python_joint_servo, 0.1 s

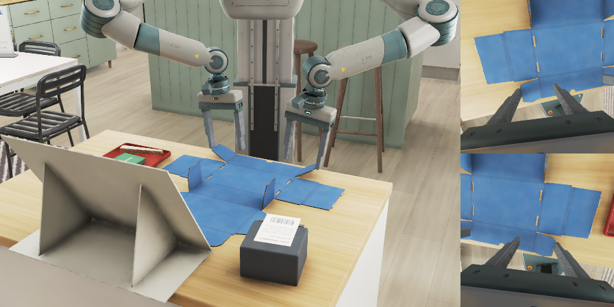R joints 72 27 -119 122 50 -64 128, 398 -70 50, 5 12 -99, -34 -93 -13, 92. L joints 64 40 -99 109 66 -68 54, 483 161 52, -5 -12 -99, -34 -93 13, 86. Torso joints 884. Base. Camera 1872 181 674, -90 -15 -40, -15 99 -2
right.servo_j([1.261, 0.464, -2.077, 2.129, 0.866, -1.113, 2.240])
right.gripper.move(0.092)
left.servo_j([1.118, 0.701, -1.730, 1.907, 1.154, -1.179, 0.934])
left.gripper.move(0.086)
torso.move(0.884)
base.move(0.000, 0.000, 0.000)

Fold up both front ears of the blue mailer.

right.servo_j([1.222, 0.584, -2.041, 2.204, 0.688, -0.980, 2.252])
right.gripper.move(0.072)
left.servo_j([1.096, 0.768, -1.668, 1.889, 1.344, -1.050, 0.759])
left.gripper.move(0.072)
